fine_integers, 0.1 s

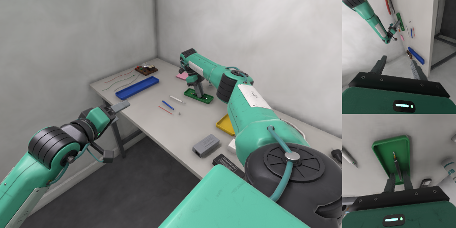R 557 -740 26, -43 -7 -90, 17 -99 0, 22. L 519 -240 220, 33 -91 -27, 47 40 -79, 70. Camera 115 -63 572, 53 -53 -66, -71 -71 0
55652,-74009,2560,30159,2540,-6837,2208,51948,-24042,22021,2854,21138,-14414,7022

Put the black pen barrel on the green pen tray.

55660,-73732,5686,30168,2536,-6858,2709,51923,-24055,22038,2858,21132,-14417,7022
